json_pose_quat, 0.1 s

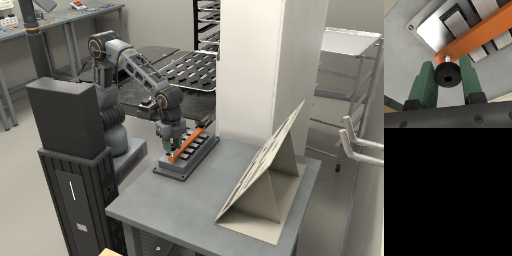R -63 -358 1010, 0 1 -100, 83 -55 -1, 31. Base. Camera -981 -821 1660, 80 34 -49, 37 -93 -3
{"arm": {"position": [-0.063, -0.358, 1.010], "rotation": [0.005, -0.881, -0.474, 0.000], "gripper": 0.031}, "base": [0.000, 0.000, 0.000]}

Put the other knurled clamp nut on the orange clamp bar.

{"arm": {"position": [-0.063, -0.357, 1.006], "gripper": 0.018}}
